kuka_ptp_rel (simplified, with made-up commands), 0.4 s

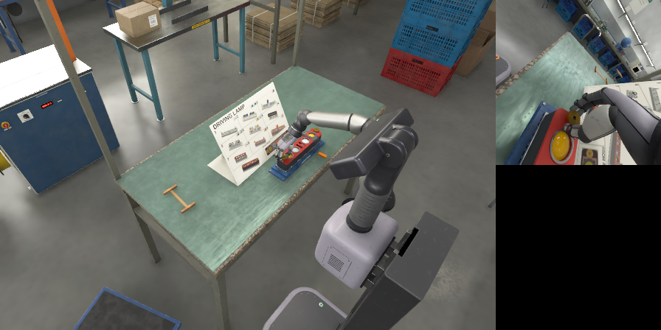R joints 115 65 47 80 -38 -61 -81, 498 -297 895, 0 -1 -100, 29 96 -1, 21, tips 12 22 104, 21 54 105, 5 56 104, -9 34 52. Torso joints 745. Base. Camera -41 548 1915, 45 -51 -74, -74 -67 1

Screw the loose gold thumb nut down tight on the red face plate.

PTP_REL {A1 18.53, A2 5.05, A3 -17.55, A4 17.54, A5 -33.25, A6 19.45, A7 58.64}
GRIP(4.7)
SET_thumb({thumb_x 1.8, thumb_y 6.3, thumb_z -1.2})
SET_index({index_x -1.4, index_y -4.9, index_z -0.8})
SET_middle({middle_x 0.0, middle_y -3.1, middle_z -0.1})
SET_ring({ring_x 0.0, ring_y 1.0, ring_z -2.2})
